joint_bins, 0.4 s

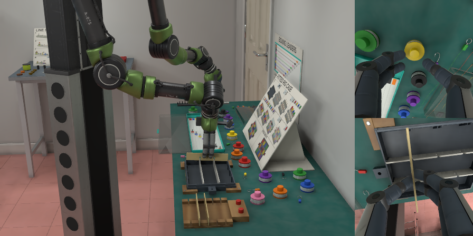R joints -33 9 72 35 -84 89, 403 46 69, 0 -12 -99, 51 -86 10, 0, tips 0 -8 144, 12 6 146, -12 7 146. L joints 91 8 72 34 -55 121, 127 689 67, 0 0 -100, 70 71 0, 28, tips 0 23 146, 12 -22 147, -12 -22 147. Torso joints 814. Base. Camera 1071 -1347 721, -47 83 -32, 87 48 -3

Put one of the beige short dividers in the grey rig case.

129 130 117 129 135 122 0 128 128 128 128 128 128 128 128 128 128 128 128 128 128 128 57 128 128 128 128 128 128 128 128 128 128 128 128 128
